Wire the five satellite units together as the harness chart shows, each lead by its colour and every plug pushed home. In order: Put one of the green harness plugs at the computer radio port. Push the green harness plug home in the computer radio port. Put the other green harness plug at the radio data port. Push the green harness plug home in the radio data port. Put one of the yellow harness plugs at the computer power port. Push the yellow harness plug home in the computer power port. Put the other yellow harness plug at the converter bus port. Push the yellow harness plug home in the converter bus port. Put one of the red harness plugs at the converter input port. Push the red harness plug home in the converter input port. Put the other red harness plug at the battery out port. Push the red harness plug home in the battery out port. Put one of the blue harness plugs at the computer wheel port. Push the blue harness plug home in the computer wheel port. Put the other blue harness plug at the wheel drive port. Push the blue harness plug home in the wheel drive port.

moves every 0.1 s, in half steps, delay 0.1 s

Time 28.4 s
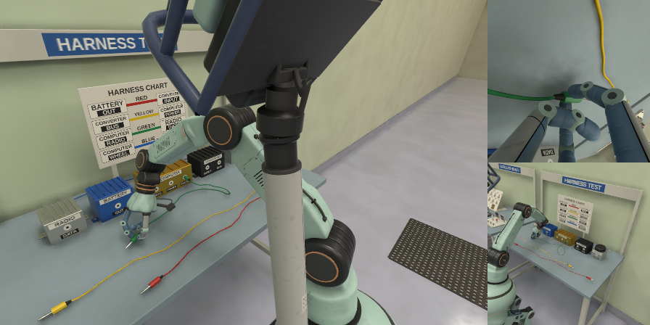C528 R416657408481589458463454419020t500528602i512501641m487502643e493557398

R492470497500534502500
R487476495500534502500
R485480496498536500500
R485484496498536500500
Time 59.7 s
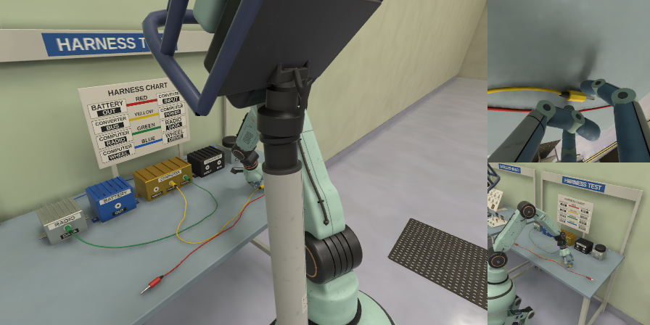C528 R523662489532590531563455563038t500528602i524513647m477513646e524545409

R500500500
hold
Ri491496500m509495500
Ri484491495m516490494
Ri480489490m519489490
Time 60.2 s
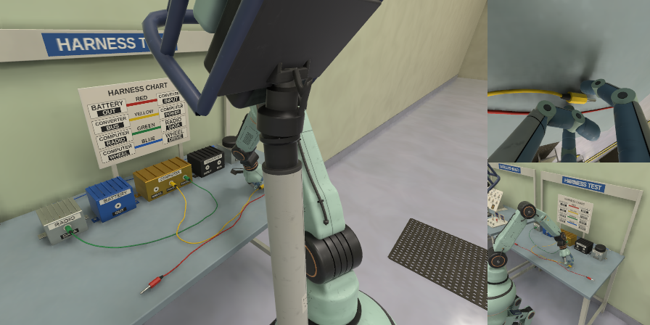C528 R523662489531590531563455563037t500528602i522513647m478513647e524545410

Ri481489488m519489488
Ri481491487m519492487
Ri479494487m521496487
Ri478498487m521498487
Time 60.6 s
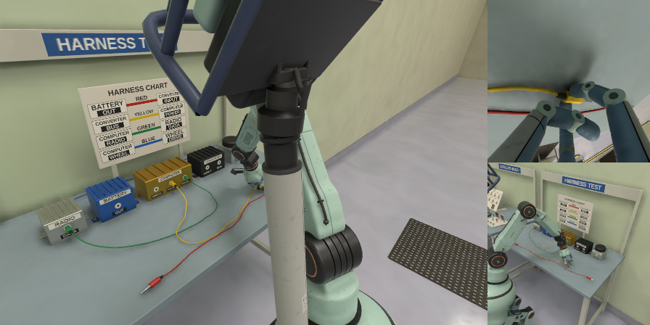C528 R523662489532590531563455563020t500528602i513502642m488501642e524545410

Rm521499488
hold
Rt500500499
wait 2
R500478502500494500500
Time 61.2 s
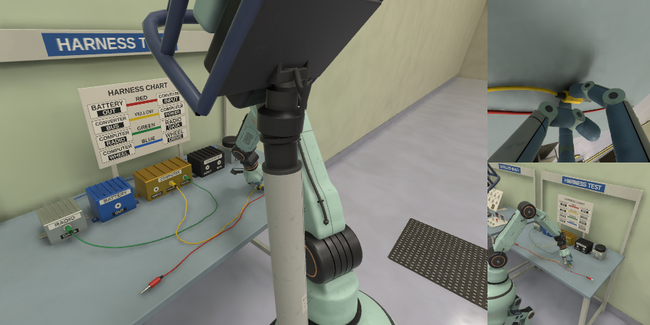C528 R523662489532590531563455563020t500528601i513502642m488501641e524545410

R498456504500486500500
R495450507502476500500
R491458511502468500500
R486466518500464500500
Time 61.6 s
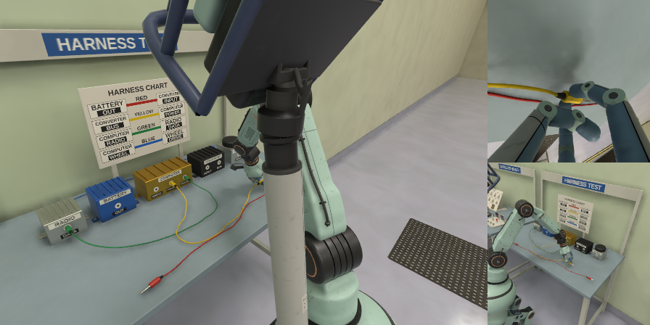C528 R522655490528589535556455569020t500528601i513502642m488501641e526542405

R484476522500464500500
R484484522502464500500
R484488522502464500500
R484490524502462500500
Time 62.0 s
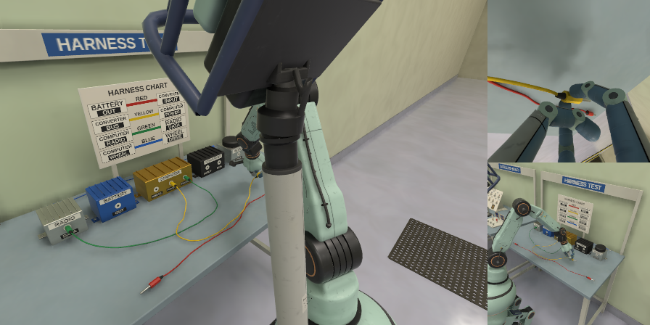C528 R519649495518589542535455582020t500528601i513502642m488501641e528540402

R484492524502462500500
R484494522500464500500
R486496522500464500500
R486496524502462500500
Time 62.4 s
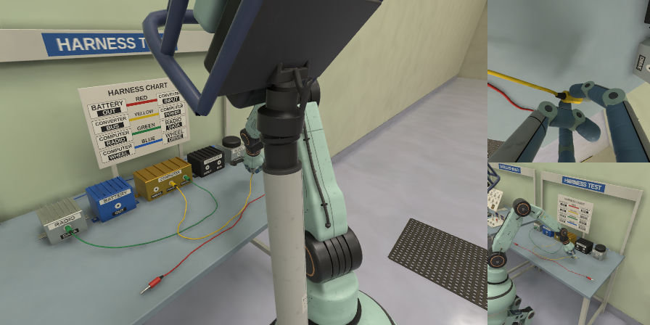C528 R515647500505589545511454588020t500528601i513502642m488501641e530540403

R486496524502462500500
R486498522500462500500
R484498524500462500500
R485498526502462500500
